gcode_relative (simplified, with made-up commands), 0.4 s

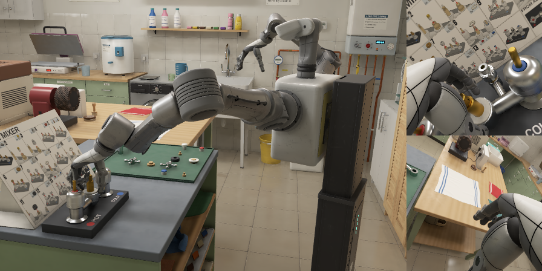R 445 -400 1238, 0 0 -100, 100 0 0, 104, tips 9 -10 133, 25 112 135, 7 113 135, -11 113 131. L 529 570 953, 0 -1 -100, -94 -34 1, 52, tips 13 -16 134, 26 -84 135, 7 -85 135, -11 -43 71. Base. Camera -352 1361 1464, 49 -82 -28, -86 -52 2

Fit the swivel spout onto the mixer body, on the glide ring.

T1 G91 G1 X0.3 Y0.3 Z0.0
T2 G91 G1 X1.5 Y-3.5 Z50.8 A0.0 B0.0 C0.0 S52.2
